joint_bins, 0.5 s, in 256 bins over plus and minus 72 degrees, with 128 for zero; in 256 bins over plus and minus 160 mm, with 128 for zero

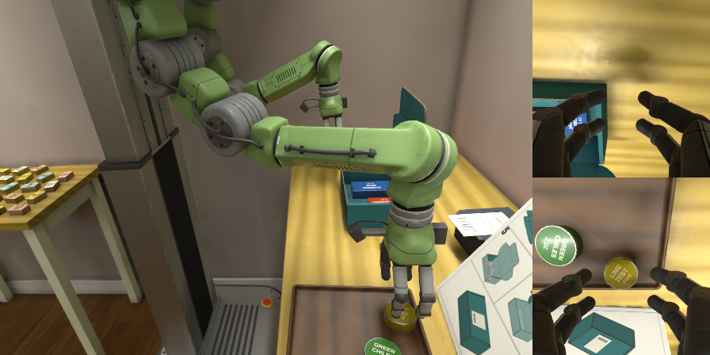R joints 25 6 35 52 142 114 27, 500 -393 76, 0 0 -100, -1 100 0, 64, tips 19 -40 147, 18 40 147, -18 39 147, -18 -40 147. L joints -5 -14 26 103 125 140 41, 422 169 135, 8 0 -100, 0 100 0, 36, tips 18 26 147, 18 -26 146, -18 -26 146, -18 26 147. Torso joints 811. Base. Camera 366 -829 521, -15 88 -44, 99 12 -10

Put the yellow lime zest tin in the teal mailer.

127 133 117 124 135 113 136 95 128 136 127 128 118 127 128 118 127 128 139 127 128 128 128 128 128 128 128 73 128 128 128 128 128 128 128 128 128 128 128 128 128 128 128 128
